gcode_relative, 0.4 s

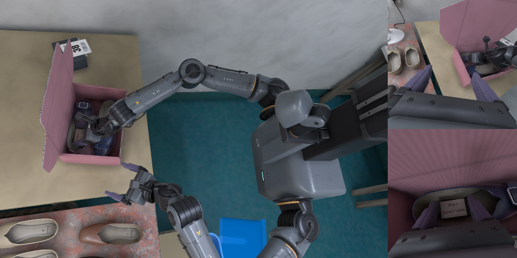R 783 -160 44, 64 -5 -77, -8 -100 0, 71. L 621 66 239, 73 -38 -57, -46 -89 0, 94. Base. Camera 625 241 1173, -27 -35 -90, -96 6 26

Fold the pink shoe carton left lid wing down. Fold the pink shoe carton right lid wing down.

T1 G91 G1 X-23.2 Y-2.7 Z52.0 A0.2 B-0.7 C1.5 S76.3
T2 G91 G1 X19.8 Y-5.3 Z1.7
